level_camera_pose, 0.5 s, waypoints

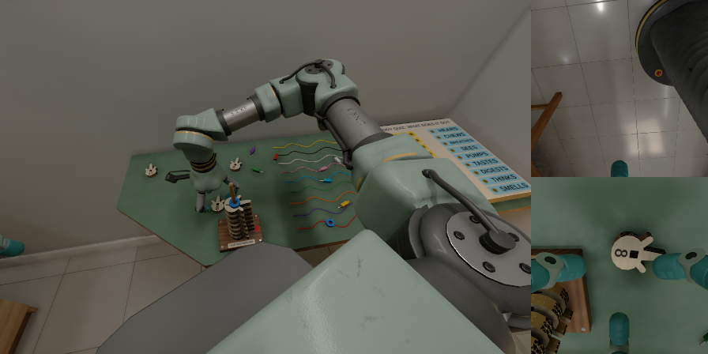R -146 532 355, 1 100 0, 34 0 94, 58, tips 0 -37 139, 32 18 139, -32 18 138. L -380 259 54, 0 100 0, 83 0 56, 142, tips 0 82 147, 71 -41 147, -71 -41 147. Base. Head -34 50. Camera 598, 0 77 64, 100 0 0
R463633339501600500534500594058t500500500i500500500m500500500 L405565264500600500583500556142t500500500i500500500m500500500 B500500500 E500500

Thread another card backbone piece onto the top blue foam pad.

R461636337500600499520501598058
